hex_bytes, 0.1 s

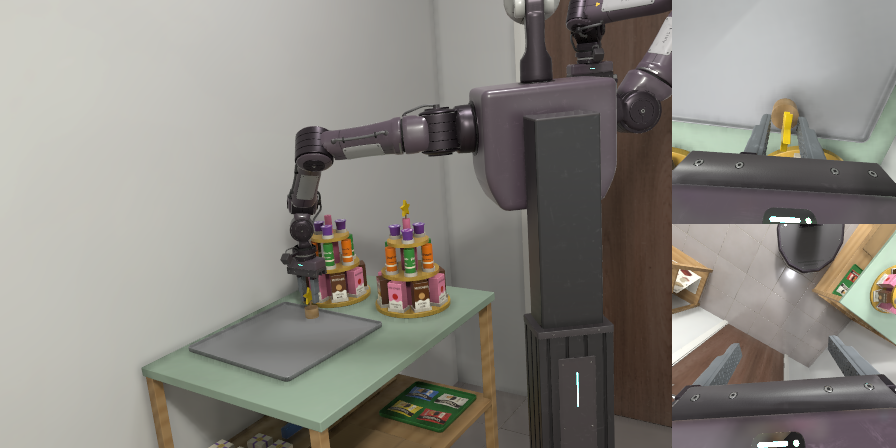R 679 208 1918, 0 100 0, -100 0 -1, 110. L -144 667 1893, 0 100 0, -79 0 61, 32. Base. Camera 730, -2 23 97, 99 10 0

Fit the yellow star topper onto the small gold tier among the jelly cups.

800800800800800800000802804800800800800EF3800800800
